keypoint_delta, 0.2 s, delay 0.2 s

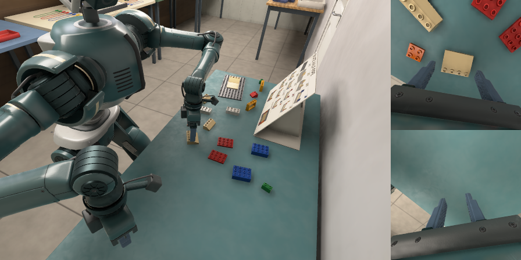R -135 480 207, 0 100 0, 61 0 -79, 39. L 16 587 663, 0 100 0, 9 0 -100, 81. Base. Camera 632, 4 66 75, 100 -5 0

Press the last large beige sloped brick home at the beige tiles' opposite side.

R500500500 L505514500498499497498500497 B500500500
